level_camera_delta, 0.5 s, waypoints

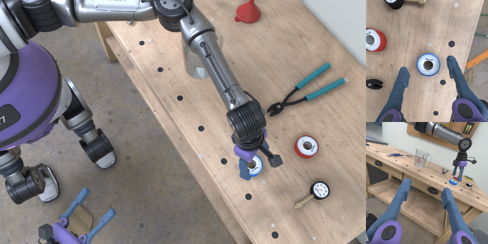R -209 875 140, 60 6 80, 80 -4 -60, 70. L 195 918 265, 26 95 -17, -56 1 -83, 85. Camera 984, 0 93 38, 100 0 0

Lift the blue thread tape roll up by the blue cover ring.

R508504500509506500496 L500500500
